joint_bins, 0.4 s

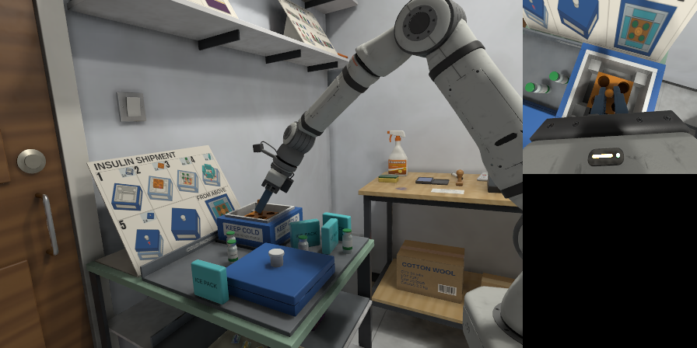R joints 27 24 103 37 30 117, 639 -216 95, 53 7 -85, 13 -99 0, 13. Torso joints 401. Camera 331 578 333, 35 -92 -17, -94 -34 -7

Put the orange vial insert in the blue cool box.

128 134 133 140 120 114 0 128
